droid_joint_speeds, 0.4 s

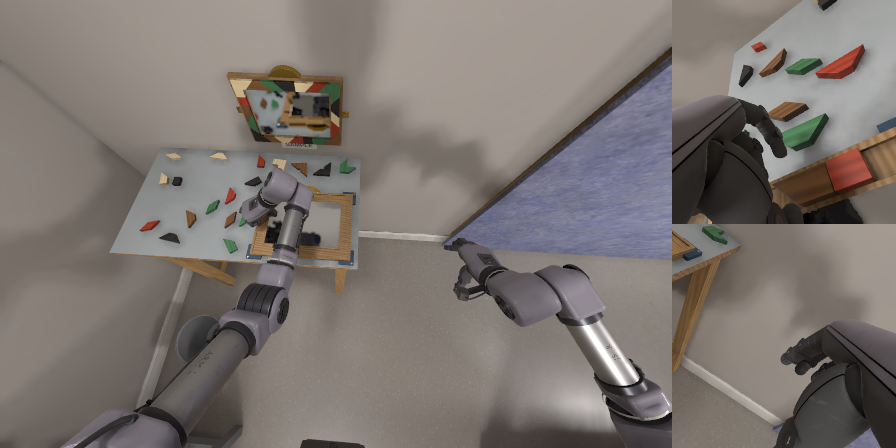R joints -7 56 128 -141 72 -148, 395 -305 139, 0 0 -100, 100 0 0, 96, tips 15 -12 123, 26 105 124, 5 106 125, -16 106 122, -40 102 103. L joints 34 -10 56 -44 -101 103, 558 287 40, -1 0 -100, 20 -98 0, 26, tips 16 -18 108, 23 -75 110, 5 -44 74, -11 -40 66, -27 -38 59. Torso joints 529. Base. Head 4 65. Camera 220 4 759, 42 3 -91, 7 -100 0

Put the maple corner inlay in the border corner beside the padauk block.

[-0.02, 0.01, 0.02, -0.01, 0.00, 0.02, 0.00, 0.000, 0.000, 0.000, 0.000, 0.000, 0.000, 0.000, 0.000, 0.000, 0.000, 0.000, 0.000, 0.000, 0.000, 0.000, -0.02, 0.00, 0.03, 0.00, -0.01, -0.01, 0.72, 0.000, 0.000, 0.000, 0.000, 0.000, 0.000, 0.000, 0.000, 0.000, 0.000, 0.000, 0.000, 0.000, 0.000, 0.000, 0.000, 0.097, -0.001, -0.316, 0.00, 0.00]
